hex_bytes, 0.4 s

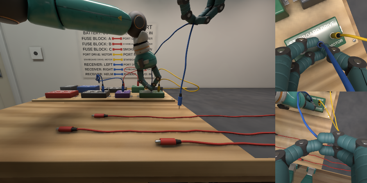R 146 -122 279, -14 91 40, 96 3 27, 0, tips 0 -7 129, 12 3 130, -12 3 131. L 61 67 405, 29 92 26, 87 -14 -47, 0, tips 0 6 144, 12 -11 145, -12 1 143. Base. Head 0 13. Camera 126, 0 22 98, 100 0 0

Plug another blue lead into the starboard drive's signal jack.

800800800800800800FFE8008008008008008008008008007FF7EF800800800800FF1800800800800800800800800800800800800800800
